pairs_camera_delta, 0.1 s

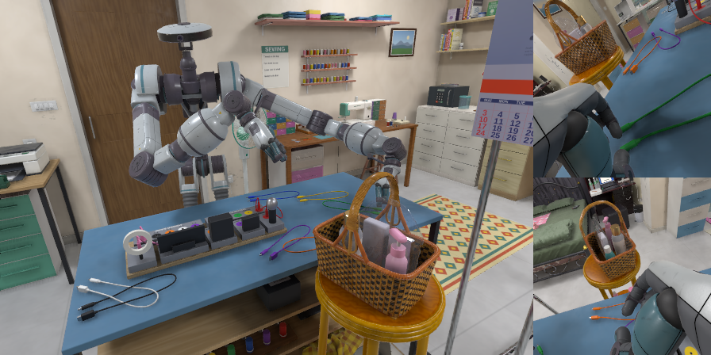R 64 -74 1048, 67 61 43, 3 55 -83, 9, tips 24 37 133, 26 79 135, 8 54 93. L 466 117 1219, -3 98 22, 44 -19 88, 9, tips 24 -37 133, 26 -79 135, 9 -54 92. Base. Camera 576, -4 -94 -35

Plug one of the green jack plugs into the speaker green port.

R: position x=+0 y=+0 z=+0 grip=+1 thumb thumb_x=+0 thumb_y=+0 thumb_z=+0 index index_x=+0 index_y=-1 index_z=+0 middle middle_x=+0 middle_y=+0 middle_z=+0 | L: position x=-2 y=+5 z=-1 rotation rx=-0.1 ry=+0.0 rz=+0.0 grip=+1 thumb thumb_x=+0 thumb_y=+1 thumb_z=+0 index index_x=+0 index_y=+0 index_z=+0 middle middle_x=+0 middle_y=+0 middle_z=-1 | base forward=+0 left=+0 turn_left=+0.0
